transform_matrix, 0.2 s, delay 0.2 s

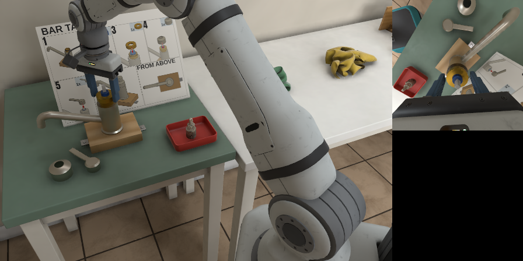R 589 -336 151, 0 0 -100, 99 -14 0, 58. Base. Camera 162 355 687, 18 -74 -65, -97 -24 0
matrix: 0.141 0.990 0.003 0.589 0.990 -0.141 -0.001 -0.336 0.000 0.004 -1.000 0.151; gripper: 0.058
base: 0.000 0.000 0.000

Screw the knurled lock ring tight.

matrix: -0.668 0.744 0.004 0.589 0.744 0.668 0.002 -0.336 -0.001 0.004 -1.000 0.152
